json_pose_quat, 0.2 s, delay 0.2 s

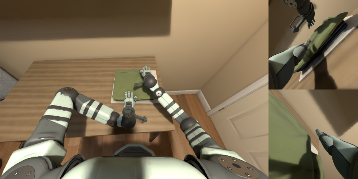R 618 -78 841, 32 -1 -95, 95 0 32, 25, tips 46 87 63, 22 120 81, 4 128 86, -15 122 82. L 421 23 811, 35 2 -94, -93 -5 -35, 21, tips 46 -87 63, 22 -117 84, 3 -124 91, -15 -119 84. Base. Head 0 55. Camera 126 0 1403, 57 0 -82, 0 -100 0
{"right": {"position": [0.618, -0.078, 0.841], "rotation": [0.118, 0.697, 0.699, 0.109], "gripper": 0.025, "thumb": [0.046, 0.087, 0.063], "index": [0.022, 0.120, 0.081], "middle": [0.004, 0.128, 0.086], "ring": [-0.015, 0.122, 0.082]}, "left": {"position": [0.421, 0.023, 0.811], "rotation": [0.130, -0.713, 0.678, -0.123], "gripper": 0.021, "thumb": [0.046, -0.087, 0.063], "index": [0.022, -0.117, 0.084], "middle": [0.003, -0.124, 0.091], "ring": [-0.015, -0.119, 0.084]}, "base": [0.000, 0.000, 0.000], "head": [0.002, 0.960]}

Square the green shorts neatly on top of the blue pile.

{"right": {"position": [0.618, -0.078, 0.840], "thumb": [0.046, 0.088, 0.063], "index": [0.022, 0.119, 0.082], "middle": [0.004, 0.129, 0.086], "ring": [-0.015, 0.121, 0.082]}, "left": {"position": [0.419, -0.009, 0.813], "rotation": [0.122, -0.695, 0.698, -0.121], "gripper": 0.024, "thumb": [0.047, -0.087, 0.063], "index": [0.023, -0.120, 0.082], "middle": [0.004, -0.128, 0.086], "ring": [-0.014, -0.121, 0.082]}}
